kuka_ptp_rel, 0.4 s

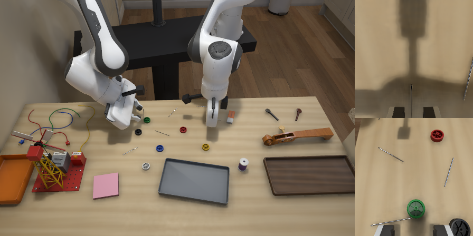R joints -4 28 13 124 74 36 46, 618 -218 46, 17 67 -72, 97 -26 -1, 40. L joints 11 46 18 92 -19 45 -73, 674 47 31, -1 0 -100, -94 35 1, 19. Camera 1274 -221 738, -64 15 -75, 23 97 -1

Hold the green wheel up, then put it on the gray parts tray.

R: PTP_REL {A1 1.69, A2 4.42, A3 0.80, A4 -3.27, A5 1.22, A6 -2.55, A7 -0.54}
L: PTP_REL {A1 0.13, A2 1.99, A3 -0.51, A4 -0.83, A5 -0.72, A6 -1.43, A7 -0.38}
